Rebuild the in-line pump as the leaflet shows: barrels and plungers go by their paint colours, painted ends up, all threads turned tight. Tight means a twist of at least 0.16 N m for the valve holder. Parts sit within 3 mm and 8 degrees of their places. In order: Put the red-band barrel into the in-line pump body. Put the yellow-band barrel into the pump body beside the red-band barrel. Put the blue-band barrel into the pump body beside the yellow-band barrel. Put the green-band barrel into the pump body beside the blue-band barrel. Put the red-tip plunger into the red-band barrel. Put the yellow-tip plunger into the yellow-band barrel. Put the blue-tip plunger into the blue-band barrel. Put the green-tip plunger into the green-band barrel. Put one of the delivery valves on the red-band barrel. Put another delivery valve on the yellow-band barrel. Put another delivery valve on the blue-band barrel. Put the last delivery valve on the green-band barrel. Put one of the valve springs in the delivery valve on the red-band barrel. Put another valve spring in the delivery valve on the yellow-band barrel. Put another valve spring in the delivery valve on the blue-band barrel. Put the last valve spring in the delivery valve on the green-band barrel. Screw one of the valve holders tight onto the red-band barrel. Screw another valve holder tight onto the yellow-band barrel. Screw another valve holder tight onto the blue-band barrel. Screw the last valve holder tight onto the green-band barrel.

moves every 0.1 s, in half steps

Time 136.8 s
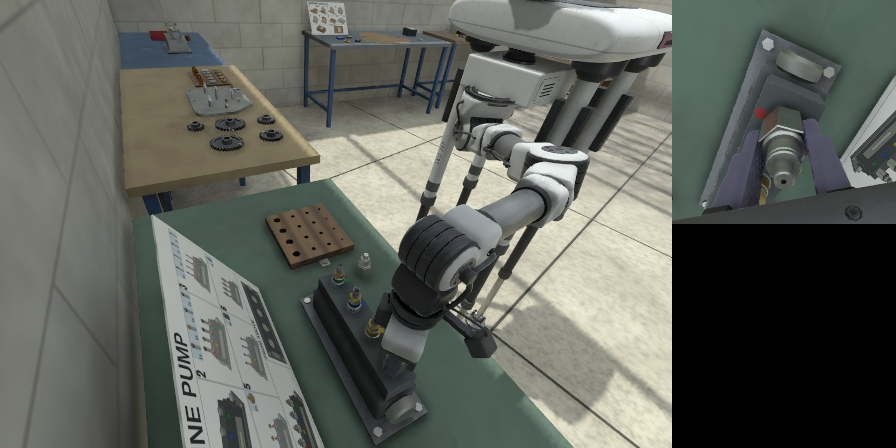C540 R533615309499600499449499414032e599565370

R500502498500598500500
R500502498500598500500
R498502498500600500500
R498502498500600500500
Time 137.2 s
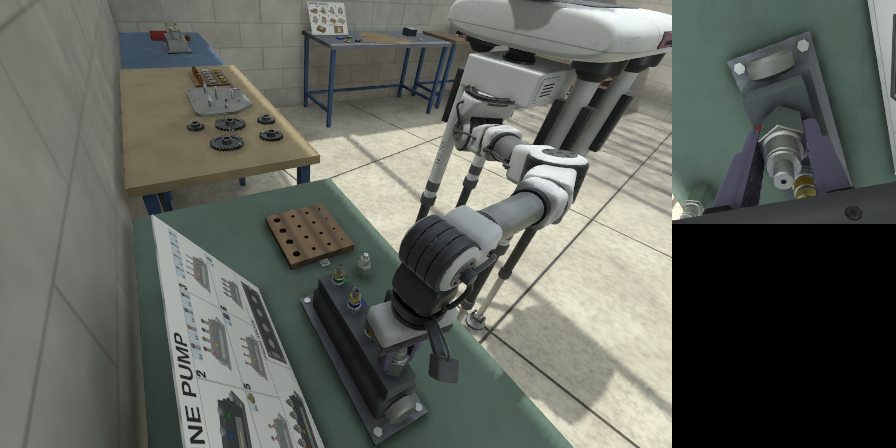C540 R533616309499600499404499471032e599566369

R498502498500598500500
R498502498500598500500
R498502498500600500500
R498502498500592500500
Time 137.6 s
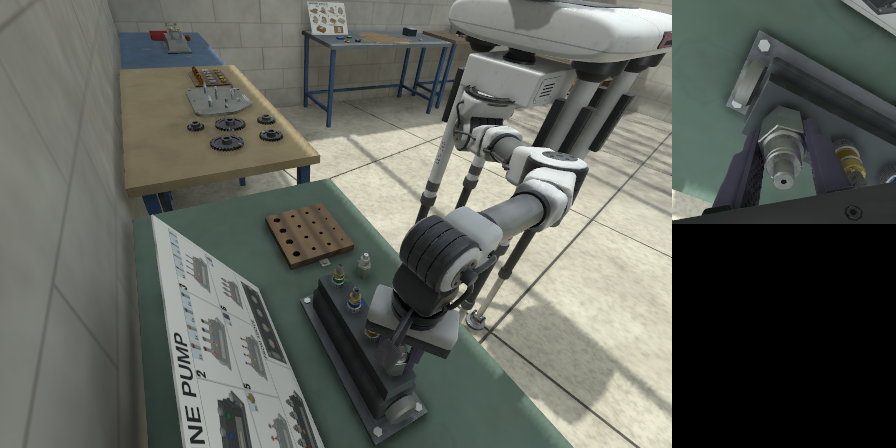C540 R533616309499600499410499543032e599568369

R498502498500558500500
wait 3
R500500500500500500500
hold
hold
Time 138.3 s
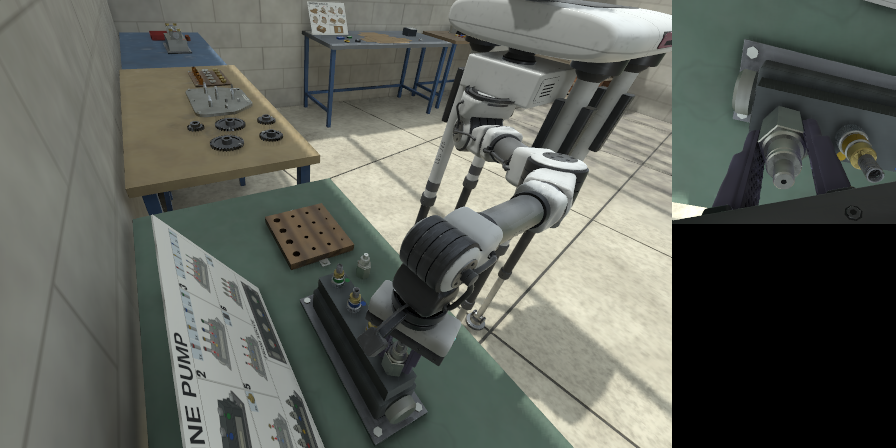C540 R533616309499600499419499558032e600568369

hold
R500502500500500500512
hold
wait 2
R500500500
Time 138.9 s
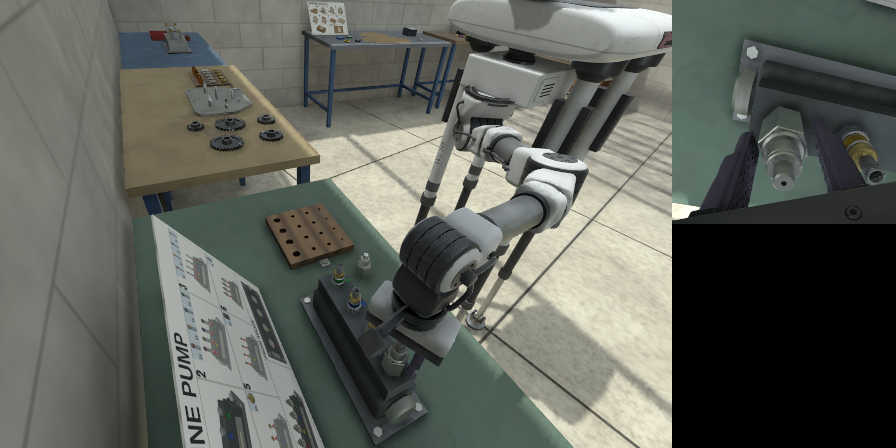C540 R533616309499600499419500558044e600568369

hold
R498500500500482500500
R498500498500442500500
R498500498500408500500
